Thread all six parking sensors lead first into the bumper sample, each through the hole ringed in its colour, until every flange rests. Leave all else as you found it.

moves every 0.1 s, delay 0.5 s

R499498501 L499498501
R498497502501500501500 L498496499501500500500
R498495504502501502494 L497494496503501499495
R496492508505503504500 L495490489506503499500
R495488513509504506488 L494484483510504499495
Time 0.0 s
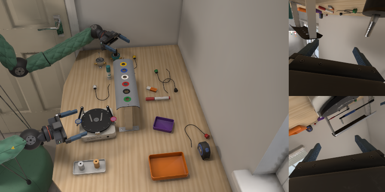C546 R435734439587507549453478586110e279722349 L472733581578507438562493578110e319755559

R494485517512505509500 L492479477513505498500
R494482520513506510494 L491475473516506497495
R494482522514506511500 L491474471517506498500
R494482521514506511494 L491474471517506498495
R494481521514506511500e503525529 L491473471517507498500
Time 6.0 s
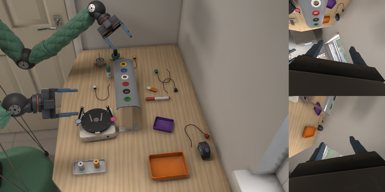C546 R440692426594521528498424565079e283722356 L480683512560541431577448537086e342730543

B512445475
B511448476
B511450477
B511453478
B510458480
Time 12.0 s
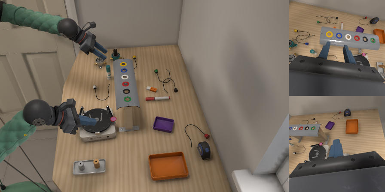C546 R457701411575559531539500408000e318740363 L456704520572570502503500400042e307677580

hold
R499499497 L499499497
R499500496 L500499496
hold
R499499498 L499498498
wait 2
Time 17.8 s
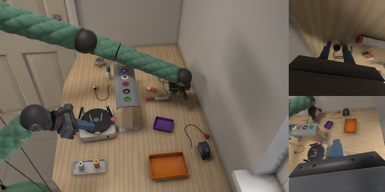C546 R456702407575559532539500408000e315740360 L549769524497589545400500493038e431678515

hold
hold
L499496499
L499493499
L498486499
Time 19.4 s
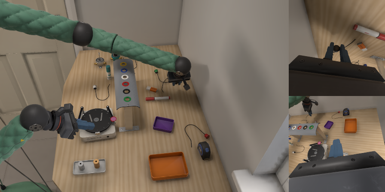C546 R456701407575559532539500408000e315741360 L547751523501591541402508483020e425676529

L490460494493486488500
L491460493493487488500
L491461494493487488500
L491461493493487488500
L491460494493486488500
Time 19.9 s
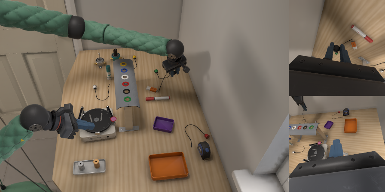C546 R456701407575559532539500408000e315741360 L543731520512594531412525459020e415677542

L491461494494486488500
L491461494494487488500
L490460494493487488500
L487461494493487488500
L486464493494487488500
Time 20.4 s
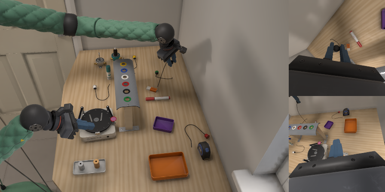C546 R456701407575559532539500408000e315741360 L538711517527594523432535435020e407678549

L483467491494486487500
L479470489493487488500
L475473488493487488500
L473476488493487488500e484511502
L469480486493486488500
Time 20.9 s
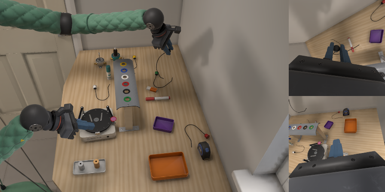C546 R456701407575559532539500408000e315741360 L533691515541589520458538417020e401680553

L466482485494486488500
L463486483494487488500
L460487482494487488500
L457490482493487488500
L455491482493486488500
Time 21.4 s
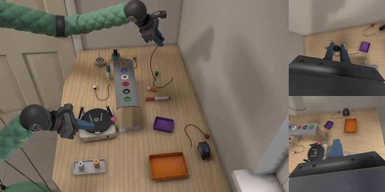C546 R456701407575559532539500408000e315741360 L522677510555581521488532406020e393685555

L457493482494487488500
L460493483495488489500
L466494485495490491500
L471494487496491493500e488513491
L477495490497492494500e491509493
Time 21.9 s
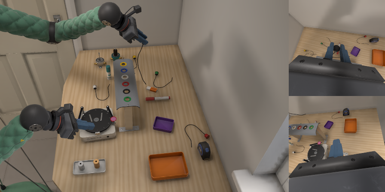C546 R456701407575559532539500408000e315741360 L503670502566570526517519403020e381695554

L482496492498494495500
L488498494
L493498496499499499500
hold
hold
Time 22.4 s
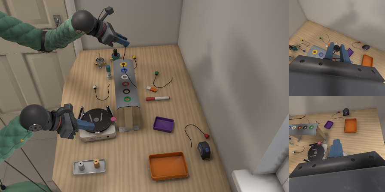C546 R456701407575559532539500408000e315741360 L483667495572561533538504408020e370705549

L499498499
hold
hold
hold
hold
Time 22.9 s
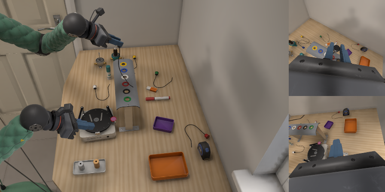C546 R456702407575559532539500408000e315740360 L478666493573558535544500410020e368707547

hold
hold
hold
hold
hold
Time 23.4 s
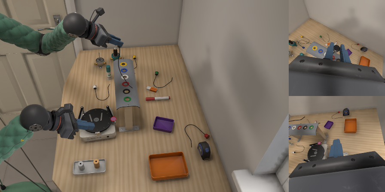C546 R456701407575559532539500408000e315740360 L478666493573558535544500410020e368707547

hold
R500499504498499499500
R501500511496499498510
R504500521493498495508
R506501531489497493505
R507502538486497492500
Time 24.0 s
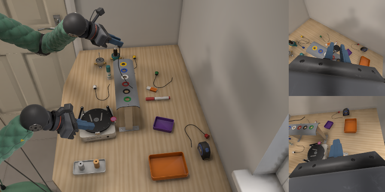C546 R456701407575559532539500408000e315740360 L478666493573558535544500410020e368707547

R508502542485497491511
R508501546484496490500e530502502
R508502546484496491506e541503493
R509502544485496491500e539501499
R509502544485496491506e532498511
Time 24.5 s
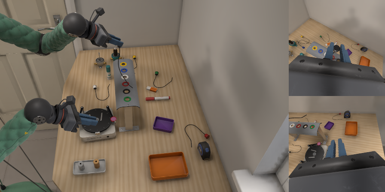C546 R458702415577557528541488410006e318740361 L478666493573558535544500410020e368707547

R508501546484496490500e531497514
R507501546484496490505e538496510
R507501547484496491500e552495502
R508502544485496491506e558492500
R510501544485496491500e562489502
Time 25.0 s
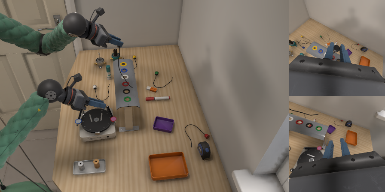C546 R463704439584551517542457420023e332741362 L478666493573558535544500410020e368707547

R511502541486496492500e559486506
R516503534488497493500e554484507
R520505523493498496500e542486506
R519505511497498498500
R513503504499499500503
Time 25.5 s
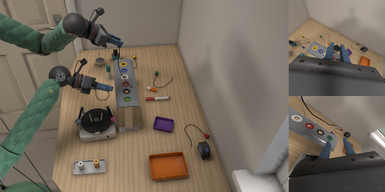C546 R468706464591540509537429440040e353739365 L478666493573558535544500410020e368707547

R507501499
R501499499
hold
hold
hold
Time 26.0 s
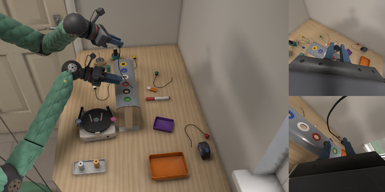C546 R478708479595532507531416455040e376733367 L478666493573558535544500410020e368707547

R506500500500500500494
R512501500500500499490
R515501500
R514501500
R508499500
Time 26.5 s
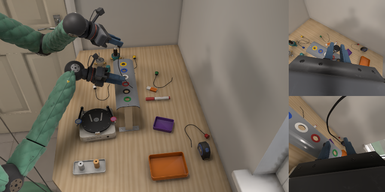C546 R480709479594532507532416455043e377732367 L478666493573558535544500410020e368707547

R502498499
hold
R499499498500500500467
hold
R499499499
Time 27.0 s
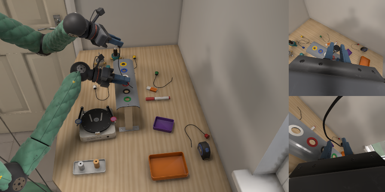C546 R486711480595531507531416456033e380731368 L478666493573558535544500410020e368707547

hold
hold
hold
hold
hold
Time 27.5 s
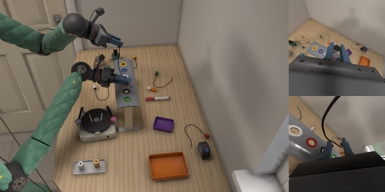C546 R487710480595532507531416456022e380731368 L478666493573558535544500410020e368707547

hold
R498498499502500501500 L499497497
R498497499504500503500 L499497496
R497497499508500505500e500499504 L501495494501501499500
R496498500511500507500e507497498 L502494492501502499500
R496499500514500509500e512496495 L503493489500502500500
R497498500516500510500e505498500 L504492488500503500500
R496498501516500510500 L504492488500503500500
R495497502517500511500e500500502 L504492488500503500500
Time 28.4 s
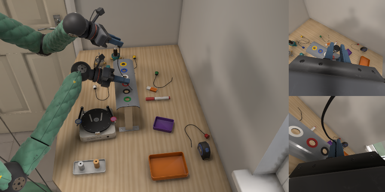C546 R486710480594533507533418453001e380731369 L478666493573558535544500410020e369708546

R494497502516500511500e509497495 L503492488500503500500
R496497500516500510500e505498497 L504492488500503500500
R496498501517500510500e494502503 L504492488500503499500
R495498501517500511500 L504492488500503499500
R495497502517500511500e496501502 L503492488500503500500
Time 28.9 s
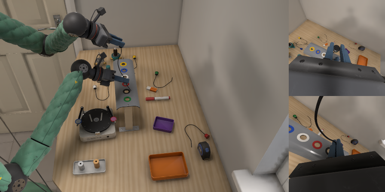C546 R485710480588544517544438435001e380731367 L480663488575558533540500408020e373707544

R495498502516500510500e508498492 L504492488500503500500
R496498500515500509500e508498491 L504493489
R496497500513499508500 L503494490500502500500
R497498500509500506500 L502495493501502500500
R497498500505500503500 L500496496
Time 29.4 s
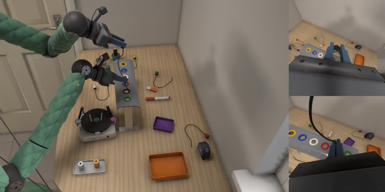C546 R483710482579553532552469421001e378732367 L483660482577557528535500406020e379707542

R498498500503500501500 L499497498
hold
R499499499500500500500
hold
hold
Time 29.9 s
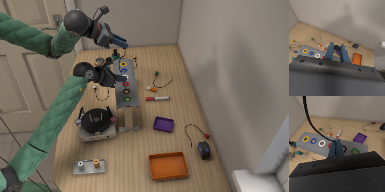C546 R481709483570555545555498417001e377733364 L485658478578558526531500405020e383706539

hold
R499498499
hold
L498498499
R499497499
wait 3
R498502499 L498501498
R498505499 L498504498
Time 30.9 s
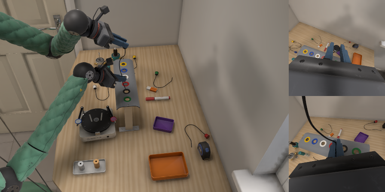C546 R481709483570554546555500417001e376733364 L485657477578557525531501405020e384706539

R498508499 L499507499
R498508499 L499509499
R501508500 L499508499
R504506501 L499506499
R506504502 L499504498
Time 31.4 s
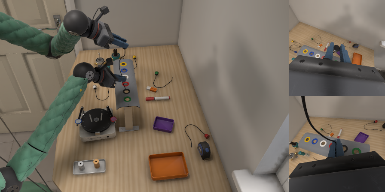C546 R481710483570555546555500417001e376733364 L485658477578557525531501405020e384706539

R506503502 L499504498
R505504500 L498504498
R503504497 L498505499
R501505495 L498505499
R499504495 L499504498
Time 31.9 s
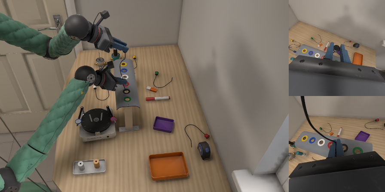C546 R482714484570554546555500417001e375733364 L485662478578557526531501405020e380708539

L499501498
R499500498
hold
hold
hold
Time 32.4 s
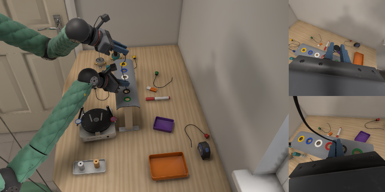C546 R485717483570554546555500417001e376733363 L485666478578557526531501405020e378709540

R499501497 L498502498
R500505495 L498505498
R501508494 L499507499e494500504
R500507496500500500517 L499508499
R499504497 L499506499
R499501498500500500530 L499504498
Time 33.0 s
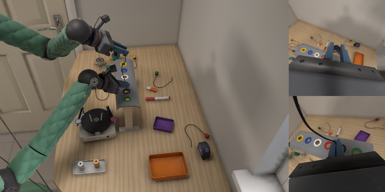C546 R485718483570554546555500417001e375733363 L485666477578557526531501405020e377709540

R498498498 L499504499
R495498496 L499508498
R487497491 L498509499
R480495483500500500497 L498510498
R475490471500501500500e487506478 L498508498500502500500
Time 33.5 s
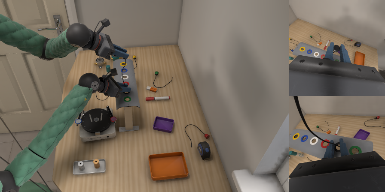C546 R485722481570555546555500416029e374734361 L485670477578557526531501405020e374710540

R474487459500502500500e485507471 L498507498500504500500
R477485450500503501494e484507468 L497511499500508500500
R482485447500504501488e485505469 L496516499500511500500
R485484446499504501500e487503468 L494519495500514500500
R485484446499504501495e487501468 L494519490499517500500
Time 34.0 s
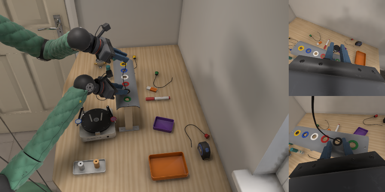C546 R479721476570555546555500416031e371735358 L485675477578557525530500405020e371711541

R486484445499505501500e487500468 L497518486499518500500
R485484445499505501495e487500468 L500518487500518500500
R486484446499504501500e487499468 L503520495500518500500
R485484446500504501500e487498467 L504523503500518500500
R485484445500505501500e486496466 L503525507500517500500
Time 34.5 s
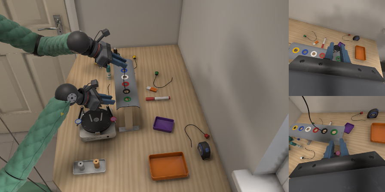C546 R468714451571556542550500413014e361739341 L483683476581558511513501401020e361709548

R485485447499505501492 L500528505500514500500
R488487456 L499529505499508500500
R492491468499503500500 L499531507
R496495482500502500500 L499531507
L499530506
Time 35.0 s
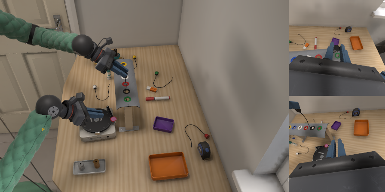C546 R460706423573558536543501410008e352739322 L485695474580558485481500402020e352701561

L499522503
L498514501
hold
L498500499
hold
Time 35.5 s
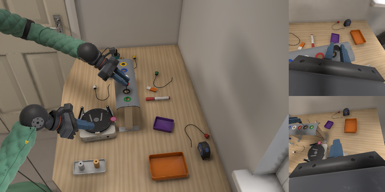C546 R456701407574559532539500408000e345737309 L485711477578558476471499404020e344696567

hold
hold
hold
hold
L500498499
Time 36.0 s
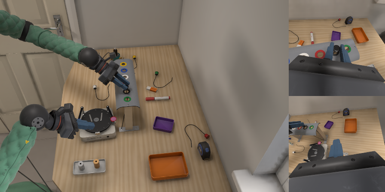C546 R456701407574559532539500408000e345737309 L484717478578558476471499404020e341698566

hold
hold
hold
hold
R499499499
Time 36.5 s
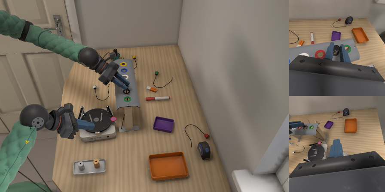C546 R456701407574559532539500408000e345737309 L484717478578558476471499404020e341698566

hold
hold
hold
hold
hold
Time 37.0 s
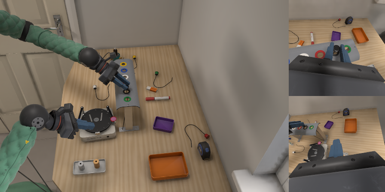C546 R456701407574559532539500408000e345737309 L485717478578558476471499404020e341698566

hold
hold
hold
hold
hold
